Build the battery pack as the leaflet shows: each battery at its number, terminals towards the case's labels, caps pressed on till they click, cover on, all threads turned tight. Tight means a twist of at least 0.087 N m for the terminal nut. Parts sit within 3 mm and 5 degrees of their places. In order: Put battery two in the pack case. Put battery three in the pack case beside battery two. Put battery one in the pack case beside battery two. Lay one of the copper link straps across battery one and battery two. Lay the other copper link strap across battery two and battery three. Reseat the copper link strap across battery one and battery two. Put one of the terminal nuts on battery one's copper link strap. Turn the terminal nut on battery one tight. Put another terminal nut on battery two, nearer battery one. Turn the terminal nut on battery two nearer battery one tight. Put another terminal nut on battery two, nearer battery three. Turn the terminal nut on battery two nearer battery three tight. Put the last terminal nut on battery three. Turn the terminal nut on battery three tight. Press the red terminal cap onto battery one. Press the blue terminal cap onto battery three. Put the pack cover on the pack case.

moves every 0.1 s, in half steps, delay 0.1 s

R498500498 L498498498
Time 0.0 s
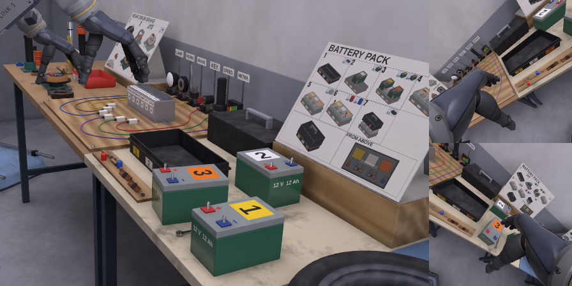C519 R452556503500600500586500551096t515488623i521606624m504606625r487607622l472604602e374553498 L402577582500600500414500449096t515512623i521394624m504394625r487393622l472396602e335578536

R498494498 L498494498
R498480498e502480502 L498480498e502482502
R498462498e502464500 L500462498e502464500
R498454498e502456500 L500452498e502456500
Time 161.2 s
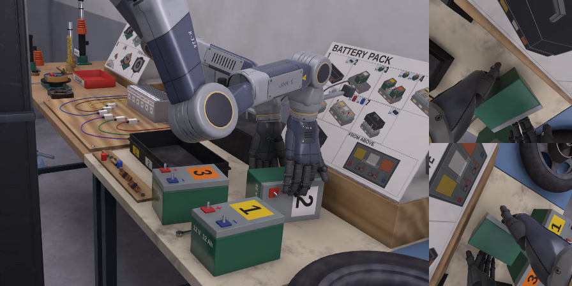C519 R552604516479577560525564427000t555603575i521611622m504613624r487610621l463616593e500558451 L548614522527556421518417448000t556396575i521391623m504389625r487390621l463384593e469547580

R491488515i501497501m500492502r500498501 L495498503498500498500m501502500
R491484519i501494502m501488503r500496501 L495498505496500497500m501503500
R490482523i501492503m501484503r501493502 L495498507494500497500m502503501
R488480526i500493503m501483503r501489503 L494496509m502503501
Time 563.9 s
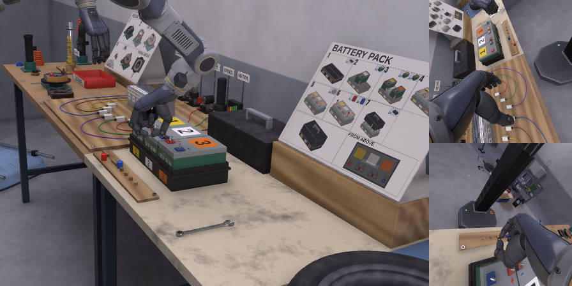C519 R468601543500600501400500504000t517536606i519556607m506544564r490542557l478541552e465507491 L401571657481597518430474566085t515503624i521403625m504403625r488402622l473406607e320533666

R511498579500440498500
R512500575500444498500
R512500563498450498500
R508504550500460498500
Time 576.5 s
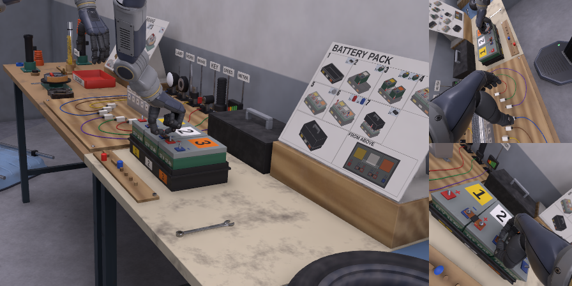C519 R474608568500600501581499558000t518535606i519556608m507545563r490543556l478542551e466498499 L401571657481597518430474566085t515503624i521403625m504403625r488402622l473406607e320533666

R497502495498594502500
R496502497500596500500e496574552
R496502499500596500500
R496502499500596500500e488564563
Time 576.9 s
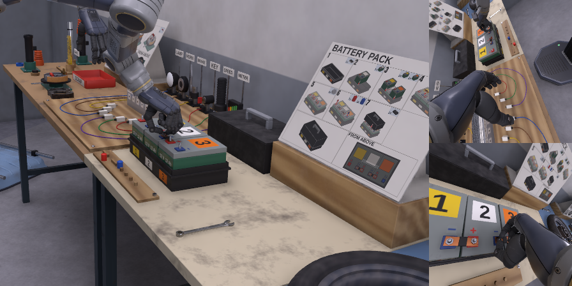C519 R473608567500600500600500491000t518535606i519556608m507545563r490543556l478542551e465518501 L401571657481597518430474566085t515503624i521403625m504403625r488402622l473406607e320533666

R496502499500596500500
R496502499500570500500e486540546
R496502499500532498500
R498502500
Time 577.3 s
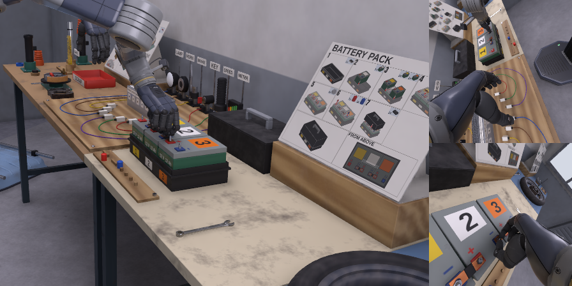C519 R473608567499600499578500438000t518535606i519556608m507545563r490543556l478542551e462530512 L401571657481597518430474566085t515503624i521403625m504403625r488402622l473406607e320533666

hold
R498502500502500500500t500505498
Rt500502499i501497498
Rt500499500i500501500
Rt500498500i500502500
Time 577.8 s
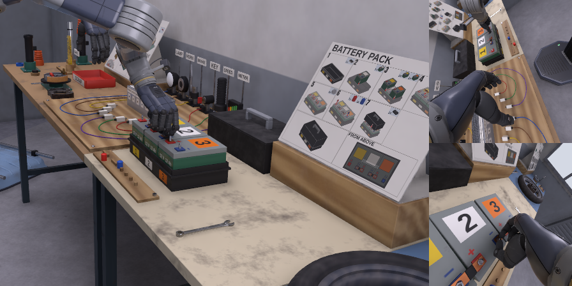C519 R473608567499600500577500436000t518535606i519556608m507545563r490543556l478542551e462530512 L401571657481597518430474566085t515503624i521403625m504403625r488402622l473406607e320533666

Rt500496500i500503500
Rt500495501i499504500
R502500500t500498500
Ri499503500
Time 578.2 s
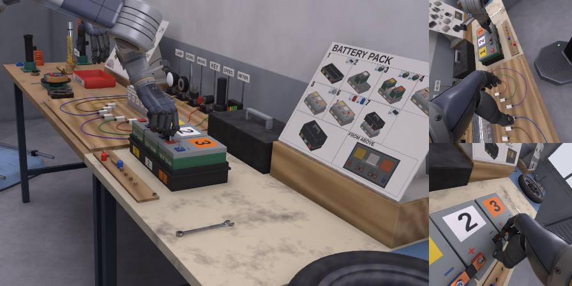C519 R472608567499600500577500436006t518531606i518559607m507545563r490543556l478542551e462530513 L401571657481597518430474566085t515503624i521403625m504403625r488402622l473406607e320533666

hold
R500496498500474500500
R502492498500432498500e514460462
R503492496502408498500i500502500m500499503r500498502l500499502e517440446
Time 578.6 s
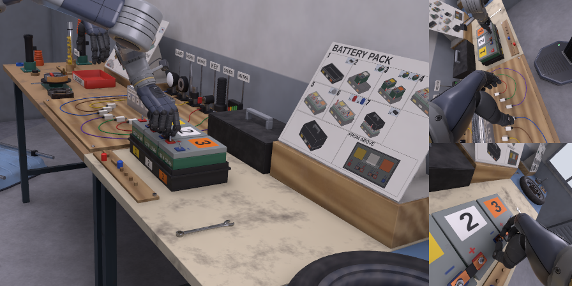C519 R473608567500600500582500443007t518532606i518562607m507545563r490543556l478542551e462530511 L401571657481597518430474566085t515503624i521403625m504403625r488402622l473406607e320533666

R501494496502402500500i500501500m500499507r500497504l500499503e512436437
R500494498500400500500t499499501m500498507r500498507l501498506
R500496498500400500500m500500506l500499504
R500498500502400500500m500500505r500500503l500500503
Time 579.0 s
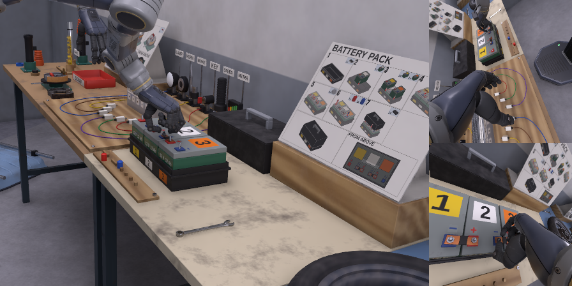C519 R473607567500600500598500522007t518531606i518563608m507543570r490540561l478540555e465513495 L401571656481597518430474566085t515503624i521403625m504403625r488402622l473406607e320533666

R502500502502400500500r500500502l500500502
R502498502502400500500r500500502e500426490
R502498500502400500500r500500502
R502498502502400500500r500500502l500500501
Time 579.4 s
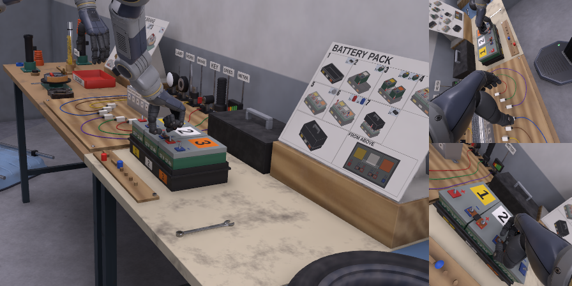C519 R474607568500600500563500577007t518531606i518563608m507543574r490540564l478540558e465502490 L401571656481597518430474566085t515503624i521403625m504403625r488402622l473406607e320533666

R501496504502400500500
R499496504502400500500e508492540
R499496504502400500500l501499501e508522528
R498498502500400500500e507552517
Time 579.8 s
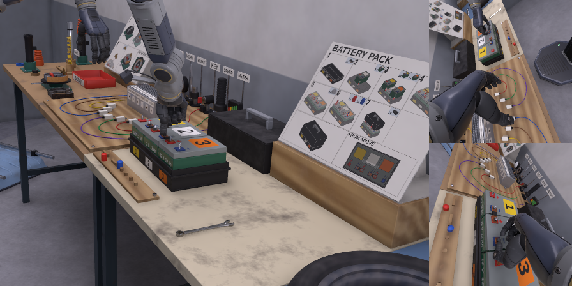C519 R474607568500600501492499600007t518531606i518563608m507543574r490540566l478540559e466494497 L401571657481597518430474566085t515503624i521403625m504403625r488402622l473406607e320533666

R498500502500400500500e505574517 Le502502500
R498500500500402500500e503580531
R498500498498402500500
R496502499498400500500
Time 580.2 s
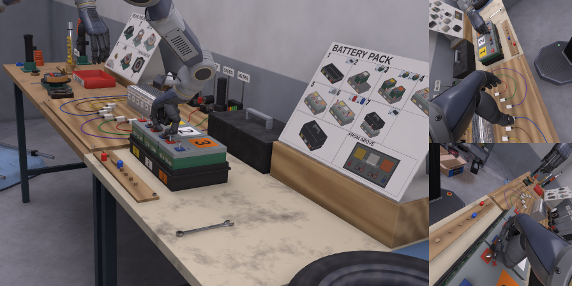C519 R473607568500600501425500566007t518531606i518563608m507543574r490540566l479539559e467507501 L401571656481597518430474566085t515503624i521403625m504403625r488402622l473406607e320533666

R493502505500400500500e495538592
R493504503500400500500
R494506501500402500500
R496504501500428500500
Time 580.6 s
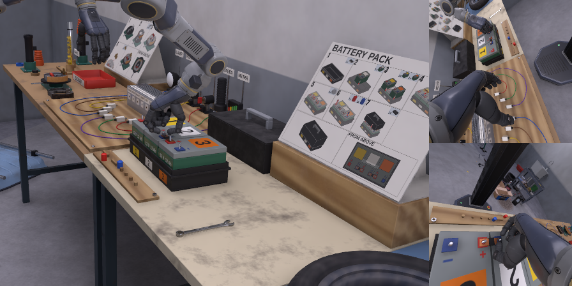C519 R473608568500600501400500496007t518531606i518563608m507543574r490540566l479539559e466514520 L401571657481597518430474566085t515503624i521403625m504403625r488402622l473406607e320533666

R496502501498468500500
R498500500500492500500
hold
Rt500501500
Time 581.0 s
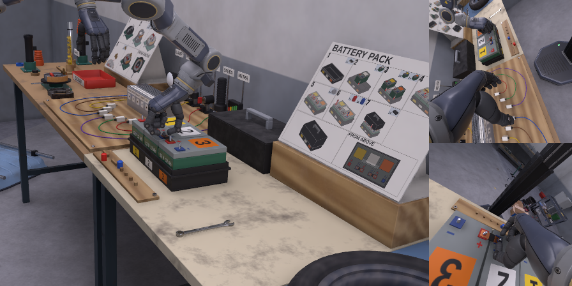C519 R473608568500600500407500463007t518531606i518563608m507543574r490540566l479539559e464515528 L401571657481597518430474566085t515503624i521403625m504403625r488402622l473406607e320533666

Rt500505500i500495500
hold
hold
Rt500502500i501495500
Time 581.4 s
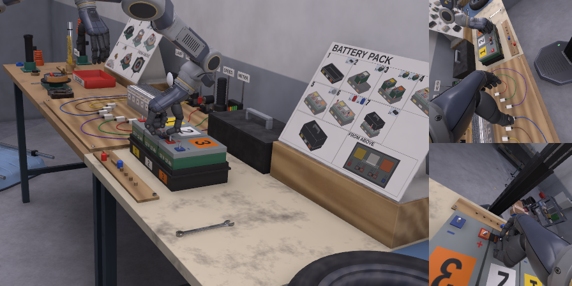C519 R473608569500600501407500463002t518534606i518560608m507543574r490540566l479539559e464515528 L401571657481597518430474566085t515503624i521403625m504403625r488402622l473406607e320533666

Rt500497500i501495500
Rt500497499i500500499
R498498498t500501498i500499498m500500499r500500499l500500499
Rt500504498i500496497m500500497r500500497l500500497
Rt501505498i501495498l501500497
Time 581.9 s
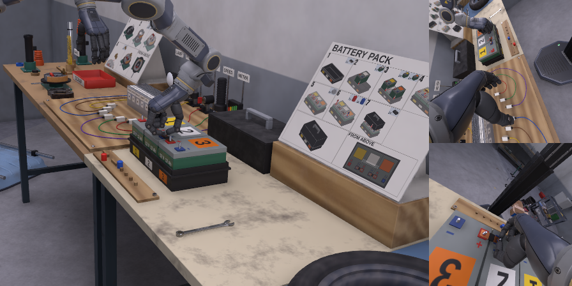C519 R473608569500600501407500463002t518533606i519557607m507543574r490540566l479539559e464515528 L401571657481597518430474566085t515503624i521403625m504403625r488402622l473406607e320533666

Rt501505499i501494498m500500497r500500497
R500500498500526500500m500500497r500500497l501501498
R500500498500568500500t500505498m500500497l500500498
R500502498500592500500i501494497m500500497r500500497l500500498
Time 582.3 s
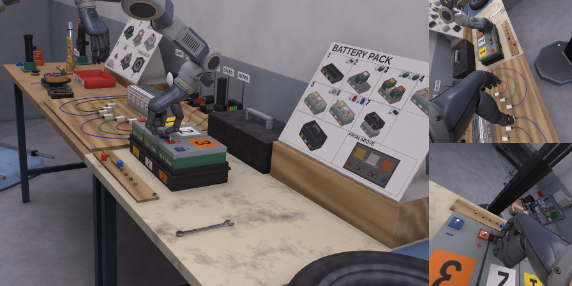C519 R473608569500600500404500471000t518536606i519557608m507543570r490540562l479539556e464515527 L401571657481597518430474566085t515503624i521403625m504403625r488402622l473406607e320533666

R502502498500600500500m500500497r500500497l500500498
R503502496500600500500m500500497l500501498
R503500496502600500500m500500497r500501497l500501498
R501500496502602500500
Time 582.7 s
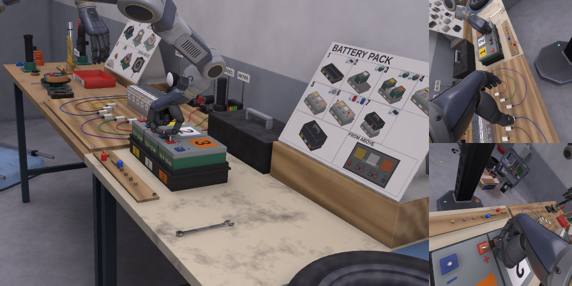C519 R473608569500600500409501542000t518536605i519557608m507543566r490540559l479540553e466514507 L401571656481597518430474566085t515503624i521403625m504403625r488402622l473406607e320533666

R501502496502602500500m500501498l500501498
R501502496500600500500r499501499
R501500496500600500500
R499502496502602500500
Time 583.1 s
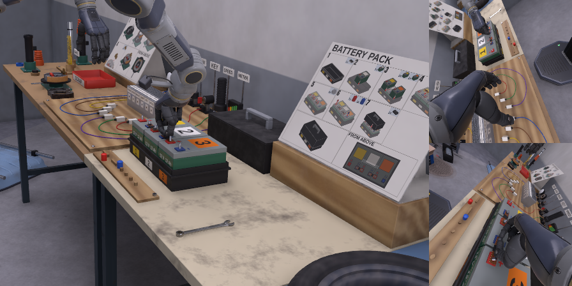C519 R474608569500600500463500593000t517536605i519556608m507544563r490541557l478541551e464509490 L401571656481597518430474566085t515503624i521403625m504403625r488402622l473406607e320533666

R496502497502600500500m500501499r500502499l500501500
R498500498502584500500e513440571
R498500498500562500500e507474546
R499502496498548500500
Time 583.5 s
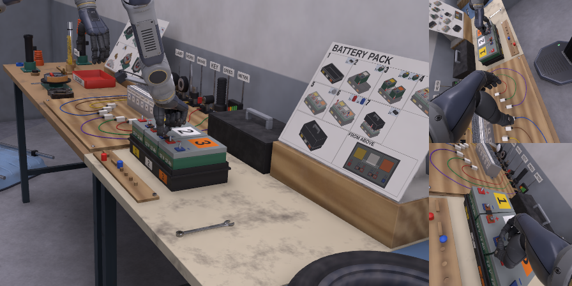C519 R474608568500600501534499594000t517535605i519556608m507545563r490543556l478542551e466495496 L401571656481597518430474566085t515503624i521403625m504403625r488402622l473406607e320533666

R497502495498542500500e503506517
R498502498500544500500e503518505
R498502498500564500500e502552488
R496502497500586500500e497596469
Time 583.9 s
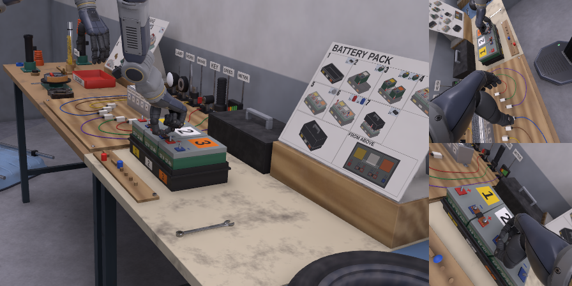C519 R474608568500600501565499576000t517535605i519556608m507545562r490543556l478542551e466496499 L401571657481597518430474566085t515503624i521403625m504403625r488402622l473406607e320533666

R496502497500596502500e488626474
R496502497500598502500
R496502497498600502500e490590549
R494502499498600500500e491572567
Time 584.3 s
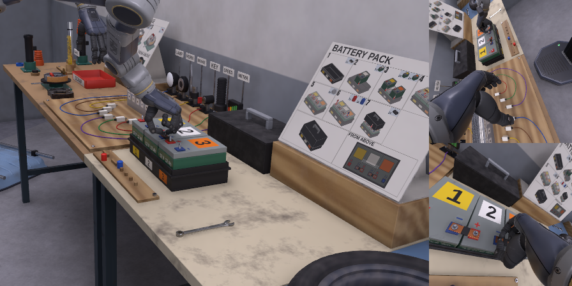C519 R474608567500600501599500516000t517535605i519556608m507545562r490543556l478542551e464518496 L401571656481597518430474566085t515503624i521403625m504403625r488402622l473406607e320533666

R494504499500600500500e488558571
R496504501500596500500e489542569
R496502501500562500500
R496502499500524500500
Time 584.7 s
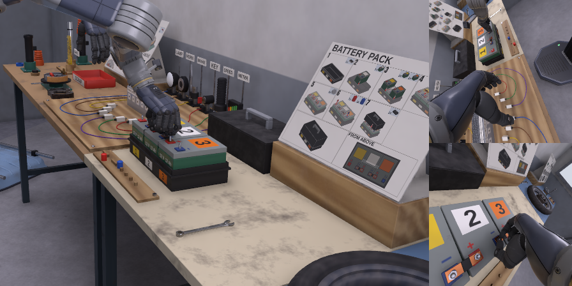C519 R473608567500600500583500445000t517535605i519556608m507545562r490543556l478542551e462530510 L401571657481597518430474566085t515503624i521403625m504403625r488402622l473406607e320533666

R498502500
hold
Rt501504499i501495497
Rt500501500i500498499
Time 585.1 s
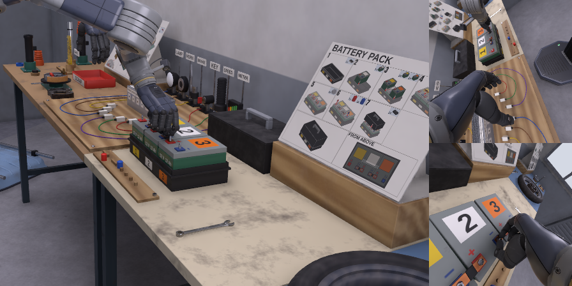C519 R473608567500600500577500436000t518535605i519556608m507545562r490543556l478542551e462532512 L401571657481597518430474566085t515503624i521403625m504403625r488402622l473406607e320533666

Rt500499500i500501500
Rt500498500i500502500
Rt500496501i500504500
Rt500496500i500504500
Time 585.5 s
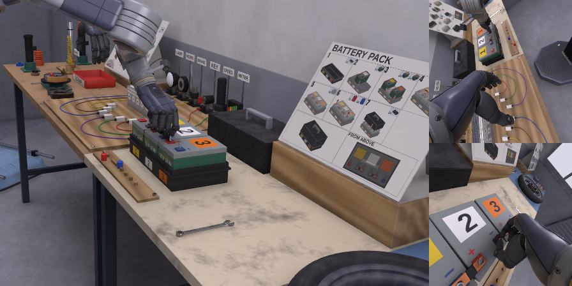C519 R473608567500600500577500436002t518535605i519557608m507545562r490543556l478542551e462532512 L401571657481597518430474566085t515503624i521403625m504403625r488402622l473406607e320533666

Rt500498500i499503500
Ri499503501
R500500498500494500500
R502496498500462500500
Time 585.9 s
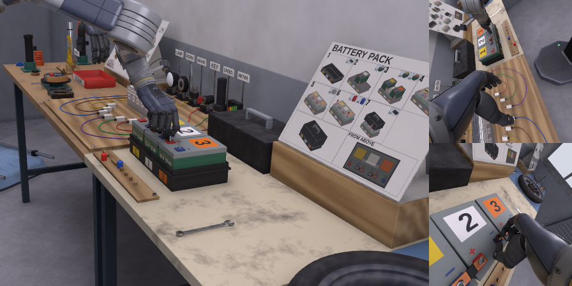C519 R473608567500600500577500436006t518532605i518560607m507545562r490543556l478542551e461532512 L401571657481597518430474566085t515503624i521403625m504403625r488402622l473406607e320533666

R502492498502424500500e516454454
R503490496502404500500i500502500m500499503r500499502l500499501e516438440
R501492496500398498500i500501500m500499506r500500504l501498505e512430437
R500496498500398498500t500499501m499500507r500499505l500499503e506430438
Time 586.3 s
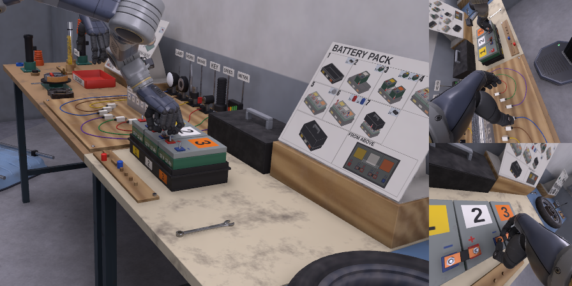C519 R473607567500600500598500480007t518532605i518562608m507545563r490543556l478542551e464523504 L401571657481597518430474566085t515503624i521403625m504403625r488402622l473406607e320533666

R500498500500398500500m499500506r500497505l501498506
R500498500502398502500m500500505r500497504e491448434
R500498500502400500500m500500502r500498503 Le501494504
R502498500502400498500m500500502r500500502l500500502
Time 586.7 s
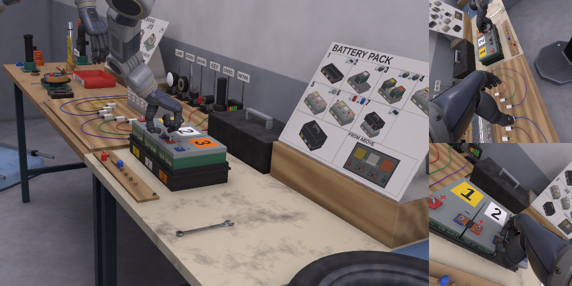C519 R473607567499600499584501554008t518531606i518563608m506544571r490540562l479539557e464510490 L401571657481597518430474566085t515503624i521403625m504403625r488402622l473406607e320533666

R502498502502398500500m500500502r500500502
R501496504502398500500
R501496504502398500500r500500502e509464556
R501496504502398500500m500499501e509498546
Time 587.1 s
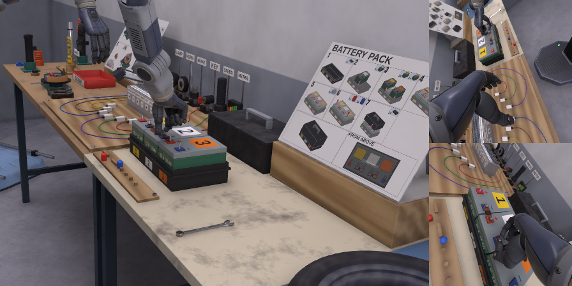C519 R473607568500600500522500598008t518531606i518563608m506544573r490540565l478539559e465495494 L401571656481597518430474566085t515503624i521403625m504403625r488402622l473406607e320532666

R498498502500400500500e508534526
R498498502500400500500e507560517
R498500500500400500500e504576523 Le502500500
R498500498500400500500e503574543
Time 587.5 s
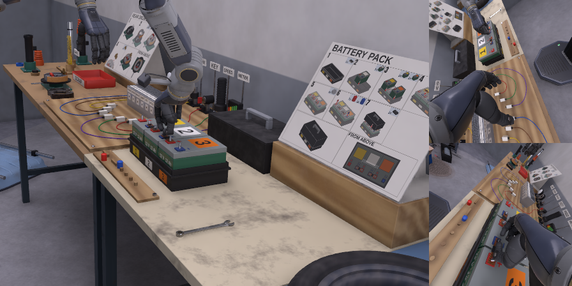C519 R473607569500600501447499585007t518531606i518563608m506543574r490540566l479539559e466500500 L401571657481597518430474566085t515503624i521403625m504403625r488402622l473406607e320532666

R498500500498400500500e499562565
R496500501498398500500
R493504503498398500500
R493506503500400500500
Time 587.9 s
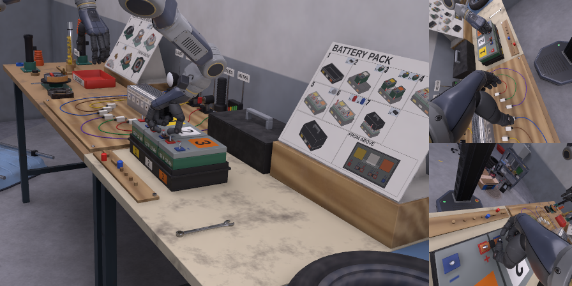C519 R473607568500600500403500524007t518531606i518563608m506543574r490540566l479539559e467512512 L401571656481597518430474566085t515503624i521403625m504403625r488402622l473406607e320532666

R493506503500404500500e483526580
R496504501500438500500
R498502500500478500500
R498500498500496500500
